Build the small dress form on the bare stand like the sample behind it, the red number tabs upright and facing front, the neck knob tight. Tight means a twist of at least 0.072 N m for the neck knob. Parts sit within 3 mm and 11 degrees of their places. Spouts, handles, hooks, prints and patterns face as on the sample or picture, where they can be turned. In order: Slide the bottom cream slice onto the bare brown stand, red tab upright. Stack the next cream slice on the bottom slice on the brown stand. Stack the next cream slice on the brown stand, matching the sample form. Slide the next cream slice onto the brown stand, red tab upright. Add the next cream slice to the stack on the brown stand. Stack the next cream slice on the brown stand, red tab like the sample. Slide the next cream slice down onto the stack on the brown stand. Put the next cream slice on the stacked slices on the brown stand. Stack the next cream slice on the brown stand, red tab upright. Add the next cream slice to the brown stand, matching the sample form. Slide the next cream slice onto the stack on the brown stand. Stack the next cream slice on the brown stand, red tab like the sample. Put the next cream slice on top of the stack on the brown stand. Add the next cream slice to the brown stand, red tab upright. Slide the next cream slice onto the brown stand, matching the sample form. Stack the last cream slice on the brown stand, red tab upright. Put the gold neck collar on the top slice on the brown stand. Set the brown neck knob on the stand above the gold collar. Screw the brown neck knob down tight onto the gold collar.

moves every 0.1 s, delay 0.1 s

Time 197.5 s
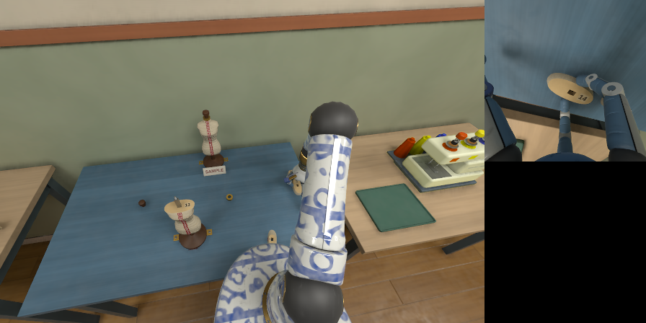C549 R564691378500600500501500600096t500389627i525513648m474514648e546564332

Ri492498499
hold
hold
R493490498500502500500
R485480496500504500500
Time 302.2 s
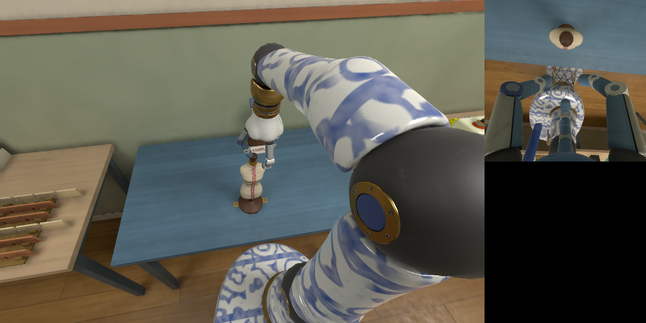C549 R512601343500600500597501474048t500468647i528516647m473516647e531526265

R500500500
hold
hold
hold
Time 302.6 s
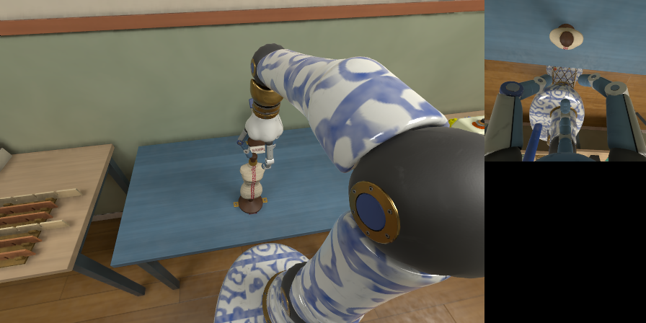C549 R512601343500600500597501474048t500468647i528516647m473516647e531526265

hold
hold
hold
hold
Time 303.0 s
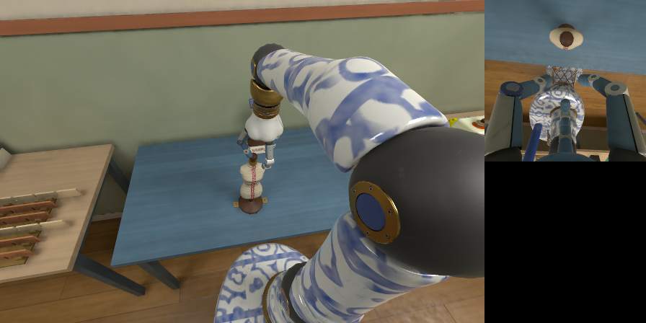C549 R512601343500600500597501474048t500468647i528516647m473516647e531526265

done
